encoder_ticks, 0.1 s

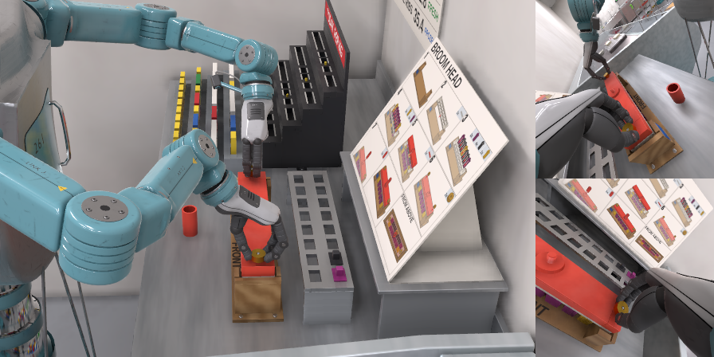R joints 84 42 -92 115 40 -80 85, 509 -156 121, 0 0 -100, 99 -10 0, 15, tips 10 33 123, 24 61 124, 7 65 125. L joints 77 39 -76 84 103 -65 -51, 509 129 123, 0 -1 -100, -2 100 -1, 14, tips 20 -33 124, 23 -62 125, 6 -62 125. Torso joints 321. Base. Camera 461 -1185 899, 5 85 -52, 100 -5 2
3009,2522,999,3357,2505,1143,3020,15,10,33,123,24,61,124,7,65,125,2925,2487,1188,3009,3221,1306,1463,14,20,-33,124,23,-62,125,6,-62,125,321,0,0,2048

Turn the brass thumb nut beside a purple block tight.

3010,2538,999,3359,2513,1183,2969,1,22,55,114,22,55,122,6,52,119,2921,2504,1186,3040,3193,1340,1526,1,12,-56,114,22,-52,121,6,-51,121,321,0,0,2048
